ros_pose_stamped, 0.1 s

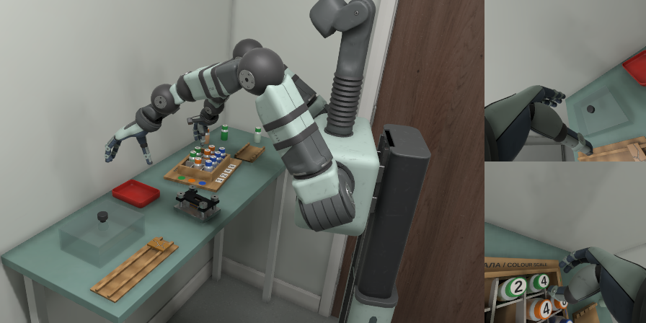R 496 -501 101, 0 -2 -100, 51 -86 2, 36, tips 13 15 104, 21 63 105, 6 64 105, -8 35 50. L 561 31 271, 0 0 -100, -100 0 0, 81, tips 13 10 103, 18 -89 104, 3 -89 105, -11 -90 102. Base. Camera 160 1061 825, 10 -89 -45, -99 -15 8
right_pose: {position: {x: 0.4961, y: -0.5013, z: 0.1014}, orientation: {x: 0.964, y: 0.266, z: -0.004, w: 0.010}}
right_gripper: {position: 0.0360}
right_thumb: {thumb_x: 0.0132, thumb_y: 0.0148, thumb_z: 0.1044}
right_index: {index_x: 0.0209, index_y: 0.0633, index_z: 0.1053}
right_middle: {middle_x: 0.0055, middle_y: 0.0636, middle_z: 0.1049}
right_ring: {ring_x: -0.0082, ring_y: 0.0349, ring_z: 0.0502}
left_pose: {position: {x: 0.5609, y: 0.0305, z: 0.2711}, orientation: {x: 0.707, y: -0.707, z: -0.001, w: 0.000}}
left_gripper: {position: 0.0806}
left_thumb: {thumb_x: 0.0126, thumb_y: 0.0103, thumb_z: 0.1033}
left_index: {index_x: 0.0177, index_y: -0.0890, index_z: 0.1043}
left_middle: {middle_x: 0.0034, middle_y: -0.0895, middle_z: 0.1053}
left_ring: {ring_x: -0.0106, ring_y: -0.0901, ring_z: 0.1021}
base: {forward: 0.0000, left: 0.0000, turn_left: 0.000}

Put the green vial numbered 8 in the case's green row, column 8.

right_pose: {position: {x: 0.4875, y: -0.5506, z: 0.1083}, orientation: {x: 0.974, y: 0.227, z: -0.003, w: 0.013}}
right_gripper: {position: 0.0474}
right_thumb: {thumb_x: 0.0132, thumb_y: 0.0093, thumb_z: 0.1044}
right_index: {index_x: 0.0199, index_y: 0.0692, index_z: 0.1053}
right_middle: {middle_x: 0.0055, middle_y: 0.0693, middle_z: 0.1049}
right_ring: {ring_x: -0.0082, ring_y: 0.0340, ring_z: 0.0547}
left_pose: {position: {x: 0.5612, y: 0.0292, z: 0.2711}, orientation: {x: 0.707, y: -0.707, z: -0.001, w: 0.000}}
base: {forward: 0.0000, left: 0.0001, turn_left: 0.000}
